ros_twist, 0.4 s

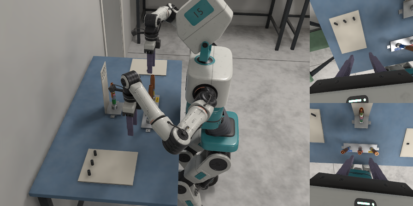R 338 -4 1136, 0 0 -100, -1 -100 0, 60. L 352 368 1047, 0 0 -100, 0 -100 0, 61. Base. Camera 78 1370 2008, 13 -77 -62, -98 -18 1

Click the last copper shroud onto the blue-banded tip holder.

right_twist: {linear: {x: 0.000, y: -0.004, z: -0.007}, angular: {x: 0.01, y: 0.00, z: 0.00}}
right_gripper: {position: 0.060}
left_twist: {linear: {x: 0.000, y: 0.000, z: 0.000}, angular: {x: 0.00, y: 0.00, z: 0.00}}
left_gripper: {position: 0.061}
cmd_vel: {linear: {x: 0.000, y: 0.000}, angular: {z: 0.000}}
